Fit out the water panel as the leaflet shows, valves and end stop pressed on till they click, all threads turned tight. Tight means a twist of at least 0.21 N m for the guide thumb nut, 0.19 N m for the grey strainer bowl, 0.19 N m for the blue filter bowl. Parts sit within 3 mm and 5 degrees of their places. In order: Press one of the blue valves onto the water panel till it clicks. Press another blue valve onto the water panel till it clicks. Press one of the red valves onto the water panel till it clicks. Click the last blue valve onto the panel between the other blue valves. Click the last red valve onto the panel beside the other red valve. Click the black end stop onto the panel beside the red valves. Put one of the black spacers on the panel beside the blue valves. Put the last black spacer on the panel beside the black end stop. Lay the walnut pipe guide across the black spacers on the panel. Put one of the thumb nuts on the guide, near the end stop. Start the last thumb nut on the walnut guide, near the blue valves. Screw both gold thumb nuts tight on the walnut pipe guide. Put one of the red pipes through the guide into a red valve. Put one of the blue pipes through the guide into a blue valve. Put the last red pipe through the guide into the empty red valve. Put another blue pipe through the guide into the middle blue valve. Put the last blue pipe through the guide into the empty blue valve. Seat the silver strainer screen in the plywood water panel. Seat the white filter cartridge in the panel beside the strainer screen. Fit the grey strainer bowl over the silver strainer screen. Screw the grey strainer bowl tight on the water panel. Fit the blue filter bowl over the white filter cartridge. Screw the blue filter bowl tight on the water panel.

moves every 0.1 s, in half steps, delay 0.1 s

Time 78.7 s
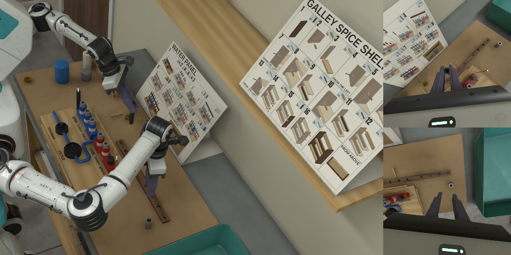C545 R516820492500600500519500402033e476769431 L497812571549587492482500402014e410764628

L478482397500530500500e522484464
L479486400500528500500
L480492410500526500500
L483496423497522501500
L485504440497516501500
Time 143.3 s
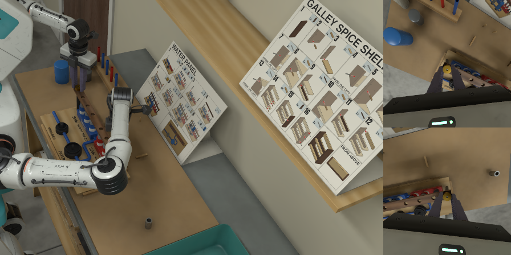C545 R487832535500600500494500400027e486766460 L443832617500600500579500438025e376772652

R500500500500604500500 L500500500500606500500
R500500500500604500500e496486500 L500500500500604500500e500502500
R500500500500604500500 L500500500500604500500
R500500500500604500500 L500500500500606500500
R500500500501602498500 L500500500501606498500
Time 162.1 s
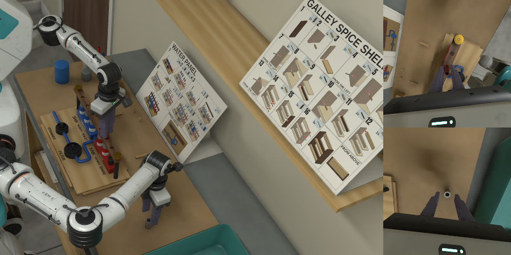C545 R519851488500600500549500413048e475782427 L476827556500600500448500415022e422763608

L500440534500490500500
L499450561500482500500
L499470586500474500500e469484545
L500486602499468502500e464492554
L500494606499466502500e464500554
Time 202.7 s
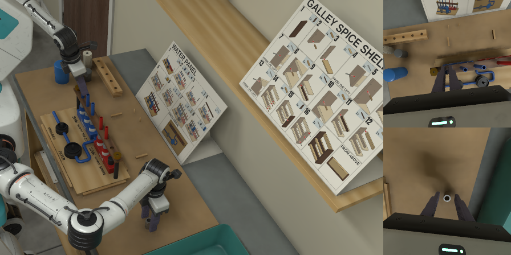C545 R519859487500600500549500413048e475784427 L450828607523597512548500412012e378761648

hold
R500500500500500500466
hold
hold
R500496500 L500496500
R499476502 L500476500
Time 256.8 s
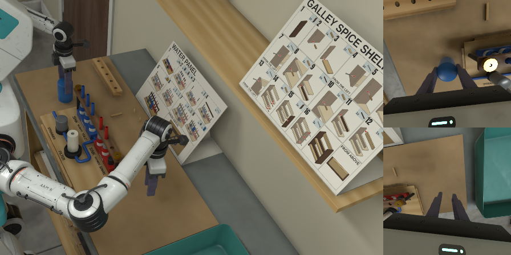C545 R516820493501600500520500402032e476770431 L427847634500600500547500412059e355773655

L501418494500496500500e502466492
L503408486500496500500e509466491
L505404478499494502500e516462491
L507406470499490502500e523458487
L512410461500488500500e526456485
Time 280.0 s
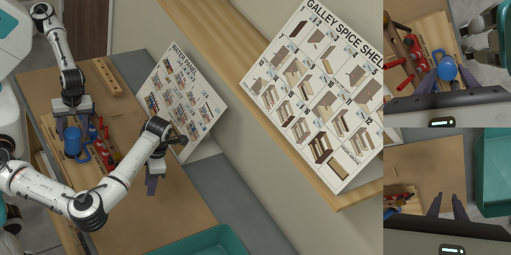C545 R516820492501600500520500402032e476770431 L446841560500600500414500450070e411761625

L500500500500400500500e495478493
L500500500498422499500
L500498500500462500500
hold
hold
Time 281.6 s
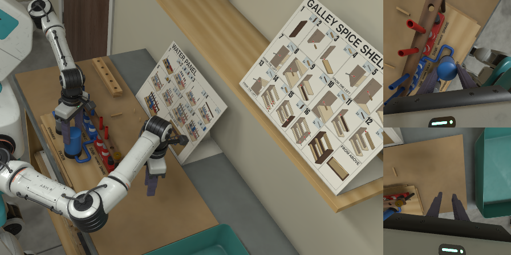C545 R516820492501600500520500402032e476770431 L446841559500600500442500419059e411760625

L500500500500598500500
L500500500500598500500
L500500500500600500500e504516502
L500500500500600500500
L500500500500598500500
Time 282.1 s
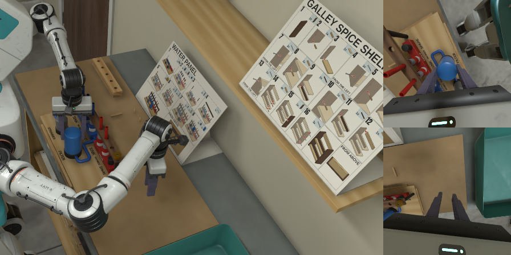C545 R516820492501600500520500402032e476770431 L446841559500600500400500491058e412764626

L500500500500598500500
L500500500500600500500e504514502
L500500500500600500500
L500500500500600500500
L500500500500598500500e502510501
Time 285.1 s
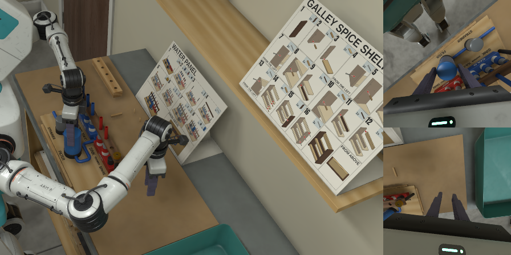C545 R516820493501600500520500402032e476770431 L446840560500600500502500600070e413772627

L500478500
L499456502500500500520
L496442516500496500500e482464508
L492438536500488500500
L485450562500478500500
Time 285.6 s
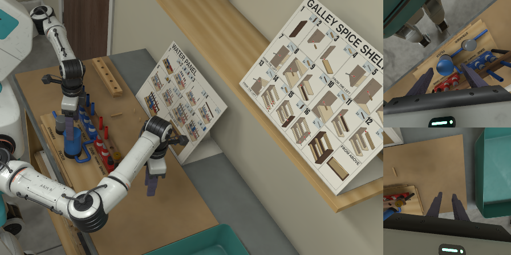C545 R516820492500600500520500402032e476770431 L445830562500600500500500600090e411767628

L480466584500472500500
L478476595500470500500
L478482597501468503500
L478486597501468503500e426500544
L479488598502468501500e425500539
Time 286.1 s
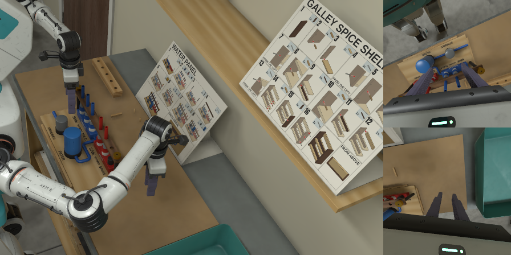C545 R516820492500600500520500402032e476770431 L439821589500600499470501595090e389766645

L479488598502468501500e426508535
L479490598502468501500e429512530
L479494598502468501500e430510524
L478494597502468501500
L478494597500468500500
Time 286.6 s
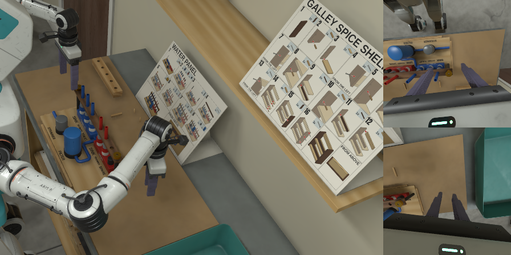C545 R516820492500600500520500402032e476770431 L433819617500600500442500581090e369769653

L478494600500468500500
L478496600502468501500
L478498597502468501500
L480500596502468501500
L479502593502468501500e468502501
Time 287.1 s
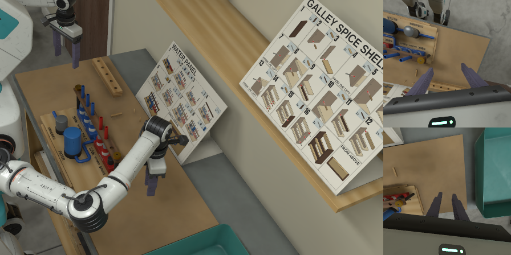C545 R516820492501600500520500402032e476770431 L427818641500600499421501562090e358772655

L481504585503472499500
L483504575503476499500
L487510559502480501500
L492512545502484501500
L497506523
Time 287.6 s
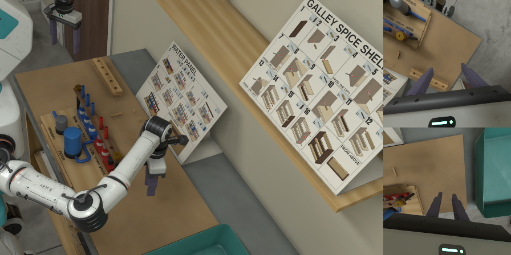C545 R516820492501600500520500402032e476770431 L423820662500600499409500541090e351774655

L499502506
hold
hold
hold
hold
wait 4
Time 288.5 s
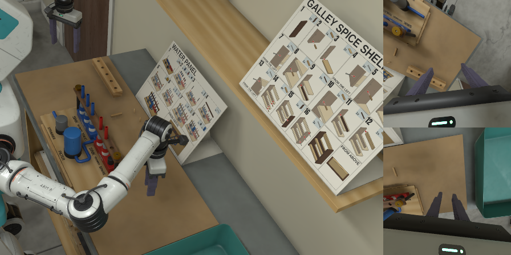C545 R516820492501600500520500402032e476770431 L423820664500600500408500540090e351775655

hold
hold
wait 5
L500502500
hold
hold
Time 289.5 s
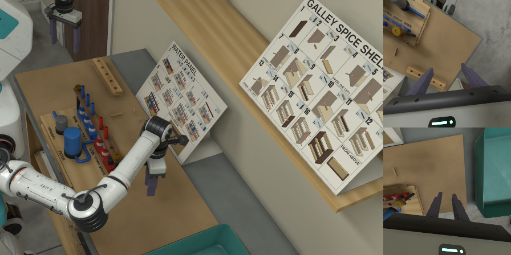C545 R516820492501600500520500402032e476770431 L423821664500600500408500540090e351775655

done
